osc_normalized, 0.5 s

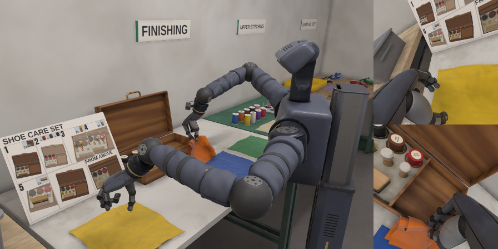R 491 -206 101, -27 10 -96, 89 -35 -29, 0, tips 13 29 123, 23 44 123, 6 44 124, -10 43 56, -22 42 51. L 529 435 115, -1 -1 -100, -98 -19 1, 50, tips 15 -14 125, 24 -80 125, 6 -80 125, -10 -40 66, -21 -39 59. Base. Camera 85 1201 680, 28 -90 -33, -95 -31 3

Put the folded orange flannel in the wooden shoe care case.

[0.150, -0.061, -0.081, 0.000, 0.000, 0.000, 1.00, 0.000, 0.000, 0.000, 0.000, 0.000, 0.000, 0.000, 0.000, 0.000, 0.000, 0.000, 0.000, 0.000, 0.000, 0.000, 0.000, 0.000, 0.000, 0.000, 0.000, 0.000, -0.05, 0.000, 0.000, 0.000, 0.000, 0.000, 0.000, 0.000, 0.000, 0.000, 0.000, 0.000, 0.000, 0.000, 0.000, 0.000, 0.000, 0.000, 0.000]
